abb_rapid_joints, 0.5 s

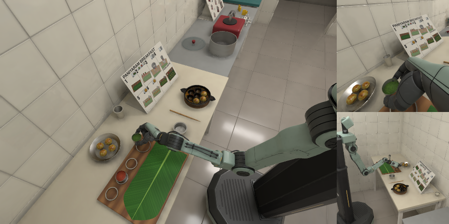R joints 11 15 98 -25 -58 91, 752 -182 87, 78 11 -62, 14 -99 0, 30, tips 19 22 149, 19 88 150, 8 55 75, -14 51 68. Torso joints 580. Base. Camera 536 288 950, 5 -60 -80, -100 -2 -4
MoveAbsJ [10.7,15.4,98.2,-25.3,-58.5,91.5], vmax, fine, tool0;
g_MoveTo 29.9;
Set_thumb [19.4,22.0,148.7];
Set_index [19.2,87.5,150.2];
Set_middle [8.1,54.5,75.3];
Set_ring [-13.8,51.2,68.0];
Set_torso [580.2];
Set_base [0.0,0.0,0.0];

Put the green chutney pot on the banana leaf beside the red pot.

MoveAbsJ [0.4,15.7,95.5,-30.7,-58.4,98.4], vmax, fine, tool0;
g_MoveTo 14.7;
Set_thumb [19.7,35.4,146.6];
Set_index [20.8,74.5,148.1];
Set_middle [8.1,54.5,75.2];
Set_ring [-13.8,51.7,67.5];
